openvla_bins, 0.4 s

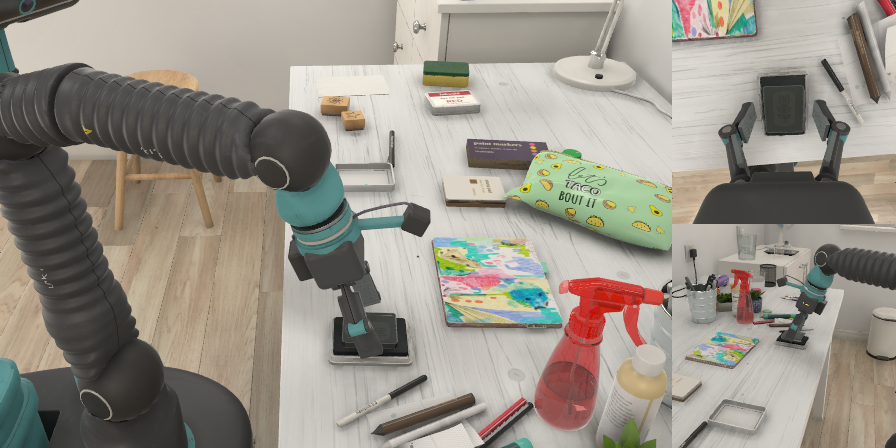R 38 111 767, 35 78 52, -3 57 -82, 73. Camera 559, 0 -83 -56

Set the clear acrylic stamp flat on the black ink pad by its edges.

123 103 111 128 128 128 193
